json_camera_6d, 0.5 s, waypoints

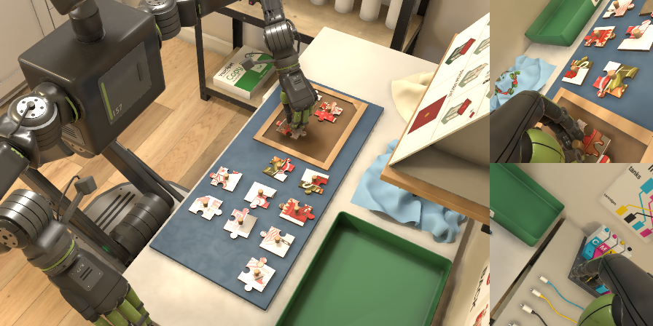R -209 231 823, -1 63 77, 86 39 -32, 96, tips 15 -12 123, 21 106 124, 4 106 125, -13 107 122, -28 104 102. L 123 -107 1323, 0 63 77, -52 -66 54, 5, tips 15 -37 124, 24 -58 126, 6 -55 125, -10 -41 63, -21 -40 57. Base. Camera 1010, 0 -64 -77
{"right": {"position": [-0.209, 0.231, 0.823], "rotation": [0.505, -0.666, 0.550, 0.863, 0.393, -0.316], "gripper": 0.096, "thumb": [0.015, -0.012, 0.123], "index": [0.021, 0.106, 0.124], "middle": [0.004, 0.106, 0.125], "ring": [-0.013, 0.107, 0.122], "little": [-0.028, 0.104, 0.102]}, "left": {"position": [0.123, -0.107, 1.323], "rotation": [-0.856, 0.398, -0.332, -0.518, -0.662, 0.541], "gripper": 0.005, "thumb": [0.015, -0.037, 0.124], "index": [0.024, -0.058, 0.126], "middle": [0.006, -0.055, 0.125], "ring": [-0.010, -0.041, 0.063], "little": [-0.021, -0.040, 0.057]}, "base": [0.000, 0.000, 0.000]}

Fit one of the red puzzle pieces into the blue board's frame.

{"right": {"position": [-0.209, 0.231, 0.823], "rotation": [0.505, -0.666, 0.550, 0.863, 0.394, -0.316], "gripper": 0.096, "thumb": [0.015, -0.012, 0.123], "index": [0.021, 0.106, 0.124], "middle": [0.004, 0.106, 0.125], "ring": [-0.013, 0.107, 0.122], "little": [-0.028, 0.104, 0.102]}, "left": {"position": [0.152, -0.127, 1.321], "rotation": [-0.856, 0.383, -0.348, -0.517, -0.654, 0.552], "gripper": 0.000, "thumb": [0.015, -0.040, 0.124], "index": [0.023, -0.055, 0.125], "middle": [0.006, -0.054, 0.125], "ring": [-0.010, -0.041, 0.063], "little": [-0.021, -0.040, 0.057]}, "base": [0.000, 0.000, 0.000]}
